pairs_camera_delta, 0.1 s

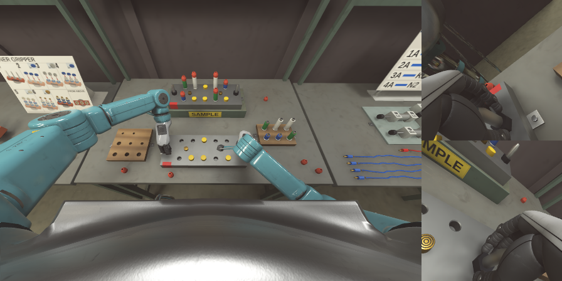R 136 32 650, 1 50 86, 34 -81 47, 26, tips 16 25 124, 24 65 125, 6 66 126. L -199 30 649, 0 50 87, -15 -86 49, 26, tips 16 -26 124, 25 -66 126, 6 -67 126. Base. Head 0 60. Camera 635, 0 -50 -87

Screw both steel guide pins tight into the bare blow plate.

R: position x=-1 y=+0 z=+0 rotation rx=-0.2 ry=-15.0 rz=-24.8 grip=+9 thumb thumb_x=-1 thumb_y=-3 thumb_z=+0 index index_x=+0 index_y=+5 index_z=+0 middle middle_x=+0 middle_y=+6 middle_z=+0 | L: position x=+0 y=+0 z=+0 rotation rx=+0.0 ry=-13.8 rz=-24.4 grip=+10 thumb thumb_x=+0 thumb_y=+5 thumb_z=+0 index index_x=-1 index_y=-5 index_z=-1 middle middle_x=+0 middle_y=-5 middle_z=-1 | base forward=+0 left=+0 turn_left=+0.0
